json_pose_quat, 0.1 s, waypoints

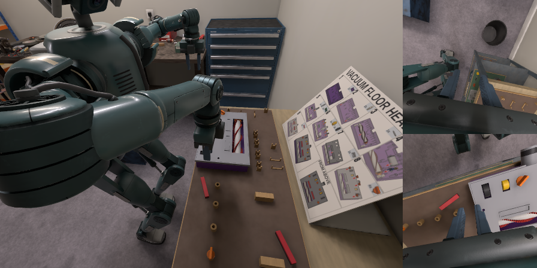R 385 -164 105, 1 0 -100, 8 100 0, 20. L 260 346 165, 0 1 -100, 100 0 0, 40. Base. Camera 430 -528 507, -13 74 -66, 99 14 -4
{"right": {"position": [0.385, -0.164, 0.105], "rotation": [0.003, 0.041, 0.999, 0.002], "gripper": 0.020}, "left": {"position": [0.260, 0.346, 0.165], "rotation": [0.003, -0.709, -0.705, -0.002], "gripper": 0.040}, "base": [0.000, 0.000, 0.000]}

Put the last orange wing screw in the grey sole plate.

{"right": {"position": [0.396, -0.243, 0.105], "rotation": [0.000, -0.214, 0.977, 0.000]}, "left": {"position": [0.261, 0.346, 0.165], "rotation": [0.002, -0.707, -0.707, -0.001]}}
